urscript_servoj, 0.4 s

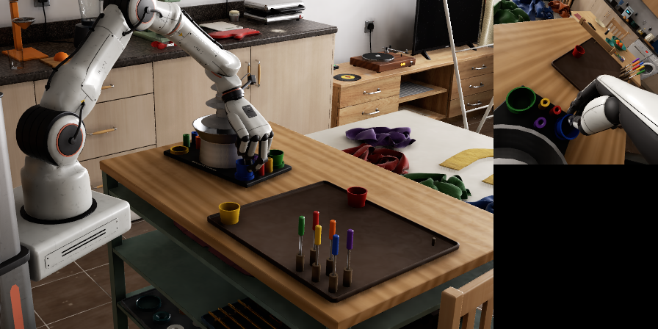R joints 2 41 85 -53 74 96, 677 -125 935, 3 14 -99, -20 -97 -14, 0, tips 21 58 176, 34 74 178, 9 75 177, -15 61 79, -31 59 72. Torso joints 595. Base. Camera -938 -1165 1703, 78 51 -37, 55 -84 0
servoj([0.0431, 0.7173, 1.4905, -0.9268, 1.2895, 1.6756])
rq_move(255)
set_thumb([0.021, 0.058, 0.176])
set_index([0.034, 0.074, 0.178])
set_middle([0.009, 0.075, 0.177])
set_ring([-0.015, 0.061, 0.079])
set_little([-0.031, 0.059, 0.072])
set_torso([0.595])
set_base([0.000, 0.000, 0.0000])

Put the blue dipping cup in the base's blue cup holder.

servoj([0.0416, 0.7251, 1.4923, -0.9265, 1.2795, 1.6867])
set_thumb([0.023, 0.072, 0.170])
set_index([0.032, 0.066, 0.175])
set_middle([0.008, 0.067, 0.174])
set_little([-0.030, 0.059, 0.072])
set_base([0.000, 0.000, -0.0001])
